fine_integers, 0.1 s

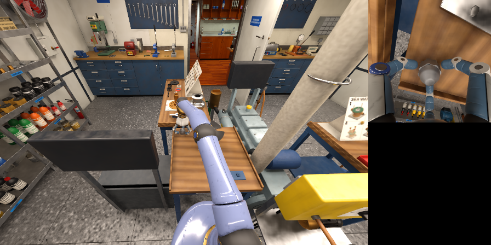R 692 144 12, 0 0 -100, -99 13 0, 53, tips 0 -34 136, 30 17 136, -30 17 136. Base. Camera 25 149 683, 75 -2 -66, -3 -100 0
69204,14355,1213,20660,-23654,-85,5270,0,-3440,13564,2981,1685,13575,-2978,1723,13562,0,0,0

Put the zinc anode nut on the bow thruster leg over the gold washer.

69264,14371,1063,20674,-23672,-68,5245,0,-3416,13513,3028,1722,13610,-2957,1758,13553,23,0,0
